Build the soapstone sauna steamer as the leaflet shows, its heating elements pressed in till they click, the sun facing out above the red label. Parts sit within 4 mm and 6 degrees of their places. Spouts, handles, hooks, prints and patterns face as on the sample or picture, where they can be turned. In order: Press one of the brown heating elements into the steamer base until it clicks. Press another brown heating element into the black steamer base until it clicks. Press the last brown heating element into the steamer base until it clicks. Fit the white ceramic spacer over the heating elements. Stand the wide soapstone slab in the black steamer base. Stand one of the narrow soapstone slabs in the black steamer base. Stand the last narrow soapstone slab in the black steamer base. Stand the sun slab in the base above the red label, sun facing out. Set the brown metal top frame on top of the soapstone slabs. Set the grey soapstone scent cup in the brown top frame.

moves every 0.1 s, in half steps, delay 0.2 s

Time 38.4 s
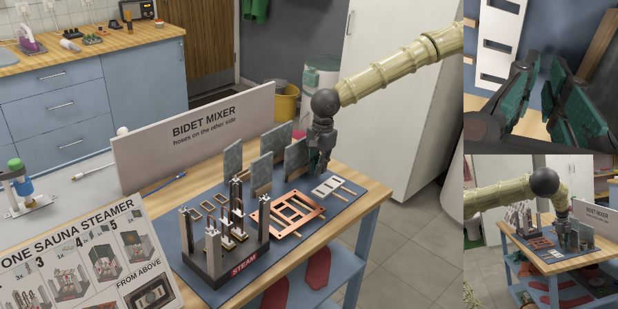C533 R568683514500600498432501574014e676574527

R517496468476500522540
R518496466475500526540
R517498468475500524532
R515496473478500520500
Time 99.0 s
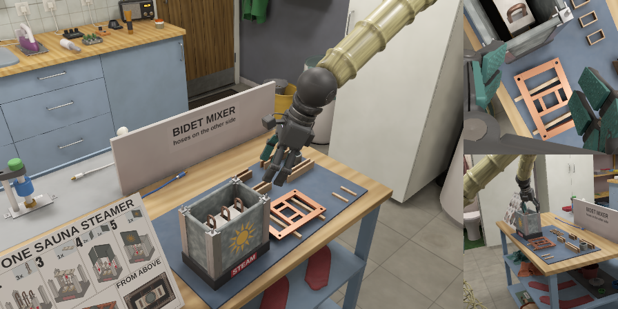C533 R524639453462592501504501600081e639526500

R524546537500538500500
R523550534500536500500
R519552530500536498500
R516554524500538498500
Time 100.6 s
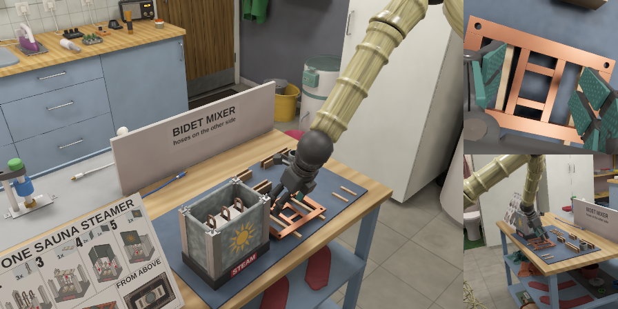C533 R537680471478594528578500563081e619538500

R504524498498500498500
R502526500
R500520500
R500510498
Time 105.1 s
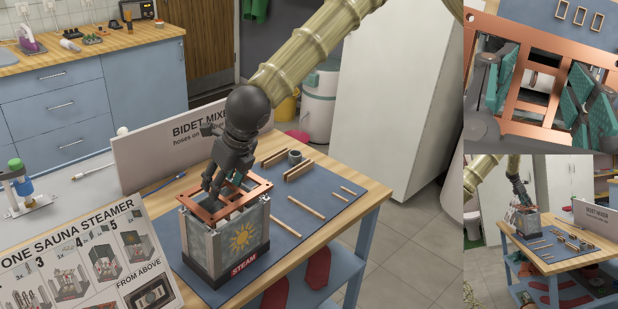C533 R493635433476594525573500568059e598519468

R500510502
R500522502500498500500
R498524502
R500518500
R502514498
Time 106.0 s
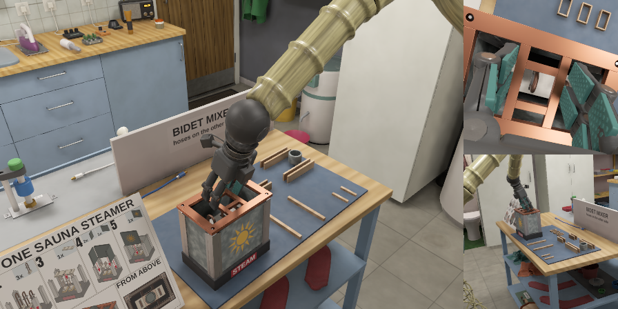C533 R493642434476594525573500569059e595522468

hold
R500502500
hold
R500504500500500500516
R500502500
R500500500
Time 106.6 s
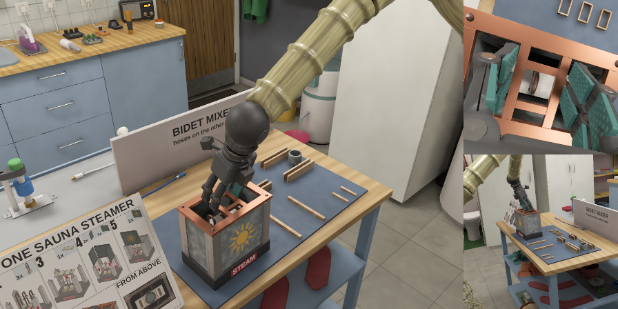C533 R493643434476594525573500569059e594522468

R500496500
hold
hold
hold
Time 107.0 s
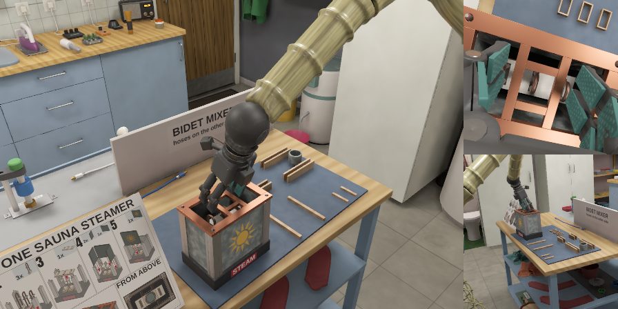C533 R493643434476594525573500569075e594522468

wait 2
R500482500
R502466504
R510454517
R517452530500498500494
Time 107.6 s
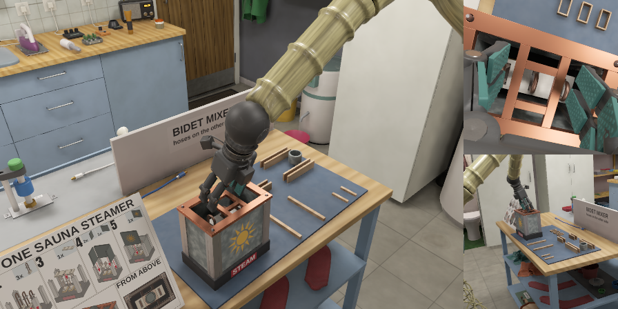C533 R493642434476594525573500569075e595522468

R527462551
R537476570502498500500
R544492583
R546506585500498500500
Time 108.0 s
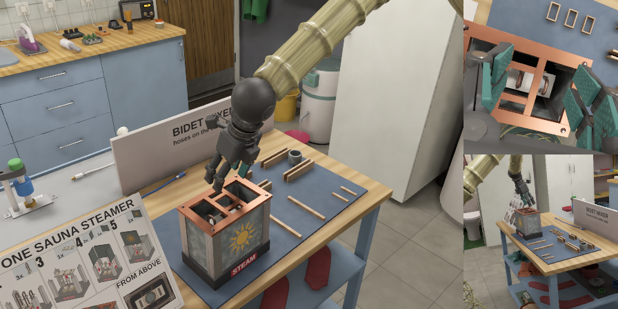C533 R497632441476594525572500569069e604518473

R547518589500496500500
R549524591502498502500
R547528587502498502500
R546530585502498500500
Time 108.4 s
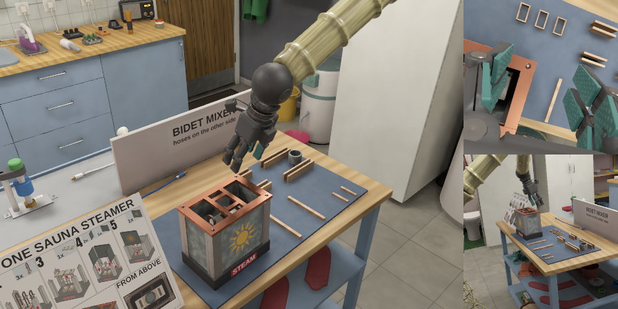C533 R507633460475593525571500571069e618519485

R546534585502498500500
R546536585502498500500
R546538585502498500500
R546540585
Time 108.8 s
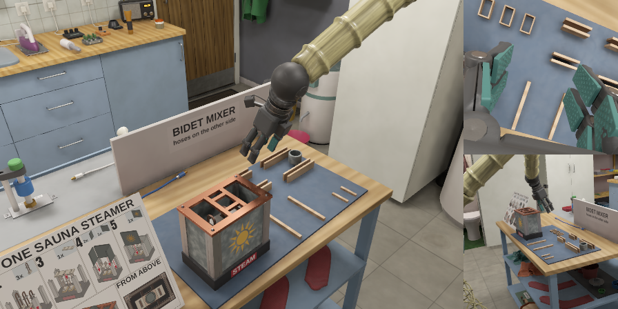C533 R518640479473593525569501572069e631523496

R546540583502498500500
R544540583
R544542583502498500500
R544544583502496500500e554542538
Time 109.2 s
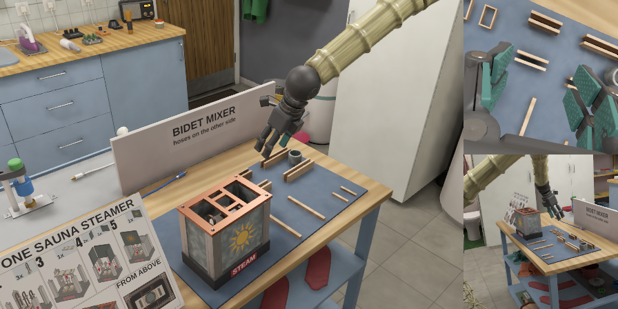C533 R528649498472593526568500573069e643530505

R544544581
R544546581502498502500
R542546581
R542544579502498500500
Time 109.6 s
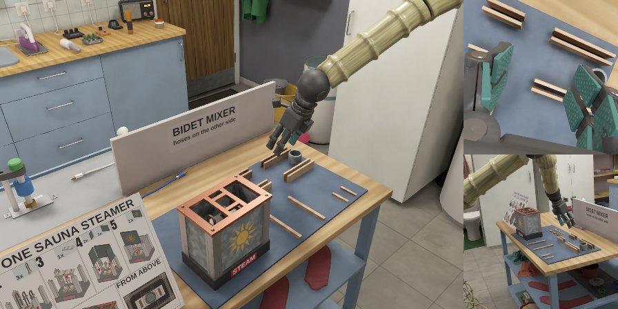C533 R539659516471592525566500575069e655539513

R537540570
R534536562502498500500
R524528545
R517518530
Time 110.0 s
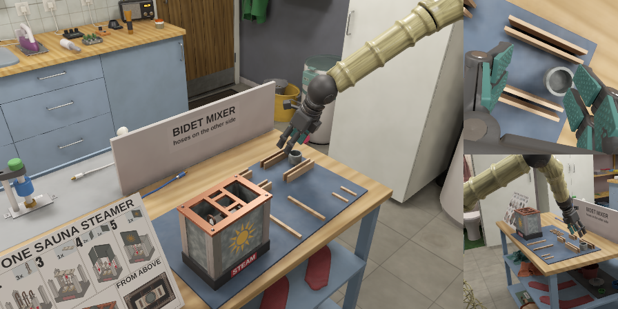C533 R548669533470592526565500576069e664547518

R509508515500500500500
hold
hold
hold
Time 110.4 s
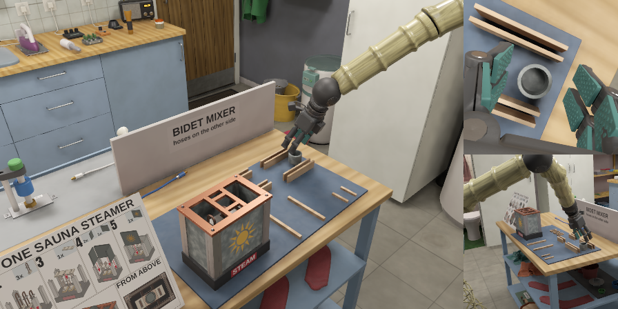C533 R552674540469592526564500576069e668551520

hold
hold
R498500498
R496500498
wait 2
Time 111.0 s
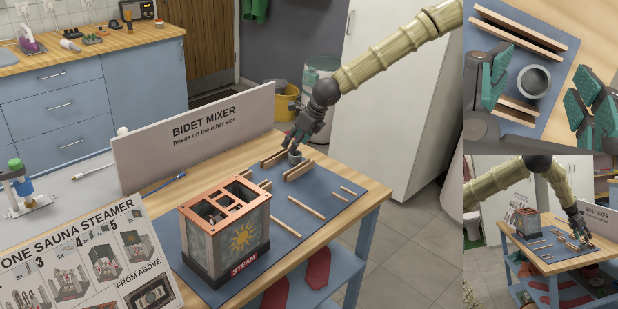C533 R552674540469592526565500576069e668551520

hold
R502514498
R504530496500500502500
R502542496
R500544498
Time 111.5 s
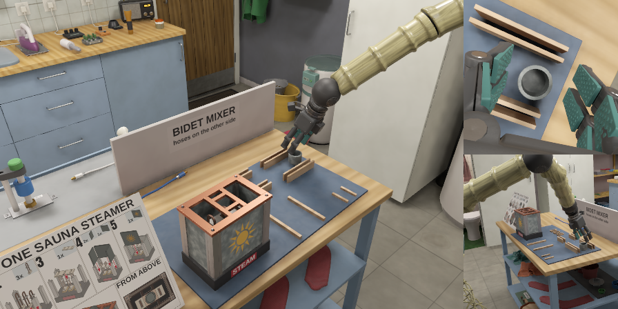C533 R552675540469592526565500576069e667551520

R498536498
R500524500
R500512500
hold
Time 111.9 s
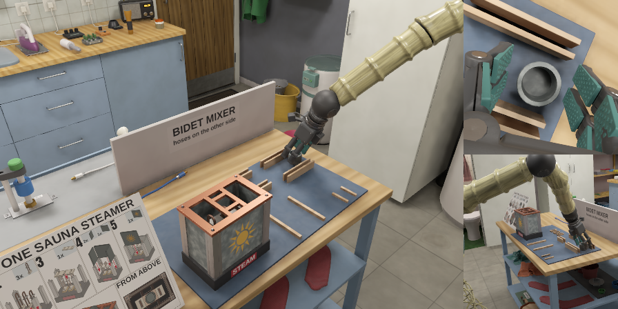C533 R552684540469591526565501576069e664556521

hold
R500498498500500500460
R500498498500500500460
R500498498500500500460
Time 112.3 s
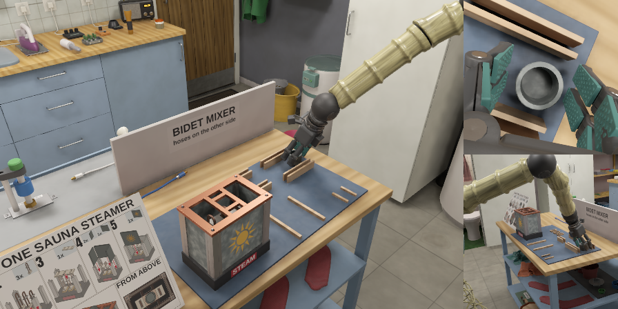C533 R552686540469591526565501576069e663557522

R500498500500500500460
R500498500500500500490
R500498498500500500490
R500498498500500500490
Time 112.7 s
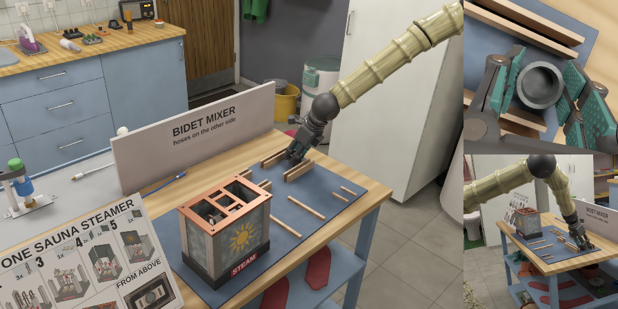C533 R553686540469591526565501576046e664557522

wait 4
R500480500
R498460498
R497436492
R494420483
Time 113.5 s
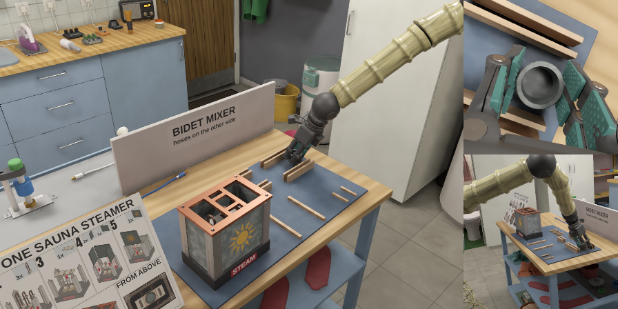C533 R553684540469591525565501576045e664556521

R484412464
R473414445
R465422432
R460432423500498500500
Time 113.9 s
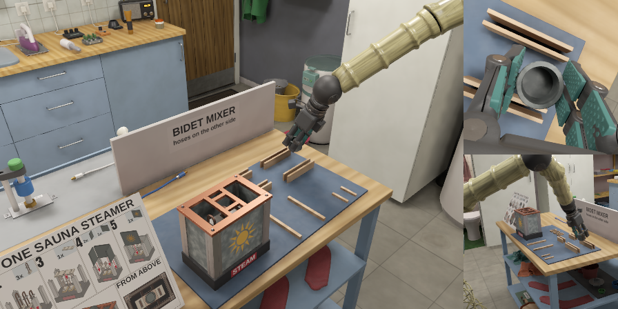C533 R551668536468591525565501576045e668548518

R458440419
R456448415500498500500
R455452413
R453456409500498500500
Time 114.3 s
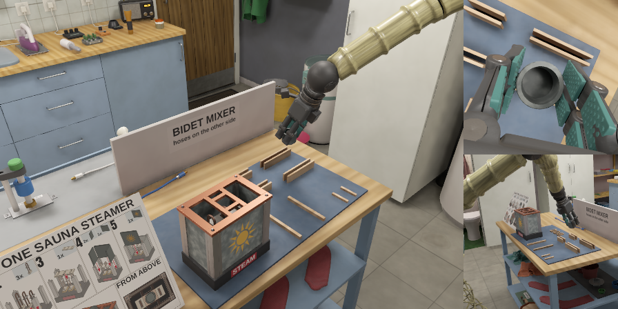C533 R543654522468591526564501577045e663537512

R455460409
R453464409500498500500
R453466409
R453468407500498500500
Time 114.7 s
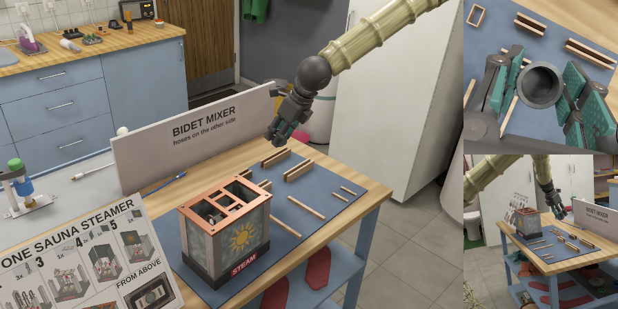C533 R533644503468591526563500577045e651528505

R453472407
R451474407498498500500
R451476405498498500500
R451480405
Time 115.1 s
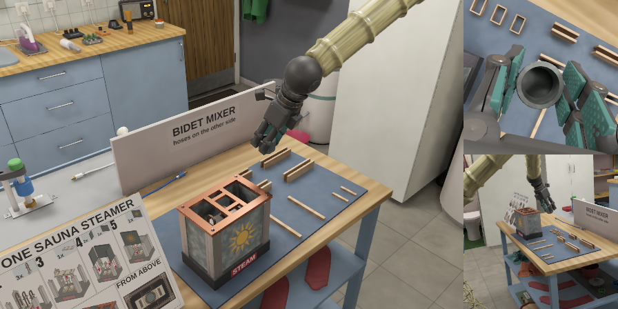C533 R521636480468591526562500578045e637521496

R451482405500498502500
R449484404
R451490405500498500500
R453494405500498500500
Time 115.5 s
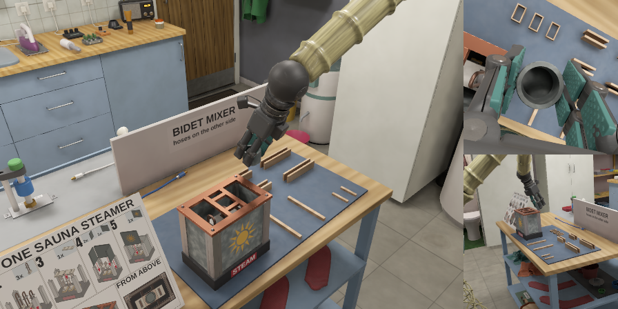C533 R509632459468591525562500579045e623517485

R457500413
R463508428500498502500
R475516451
R485516472
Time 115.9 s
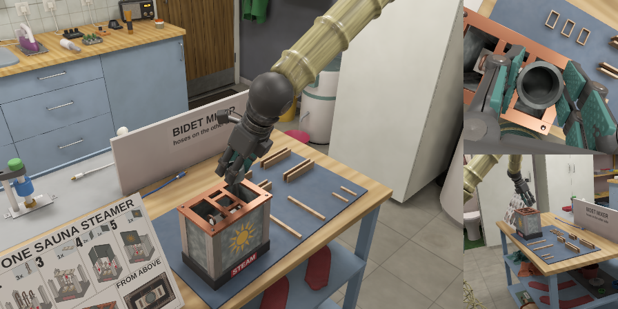C533 R498630439468591525561500579045e608515473

R493508487
R499502494
R500500498
hold
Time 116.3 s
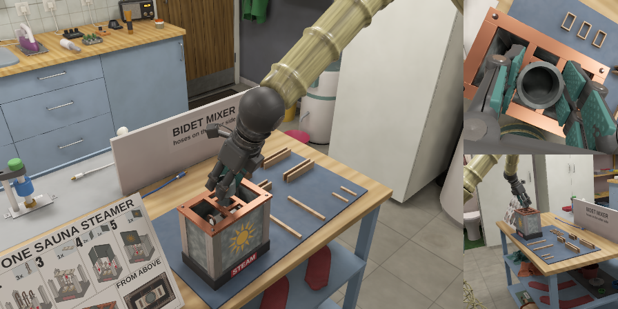C533 R494634432467591524560500580045e601517469

R502500502
hold
hold
R504500502
